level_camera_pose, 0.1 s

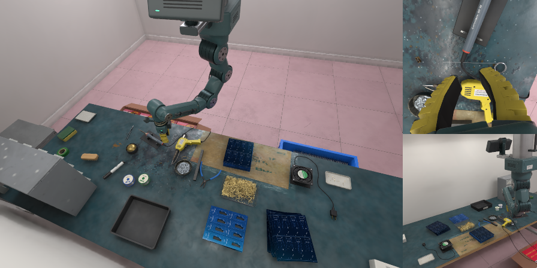R -253 829 640, -1 100 0, -2 0 100, 33. Base. Camera 913, -5 78 62, 100 6 0
R437707410499600500498500600033 B500500500

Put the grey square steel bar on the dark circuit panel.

R447708405500600500471500596032
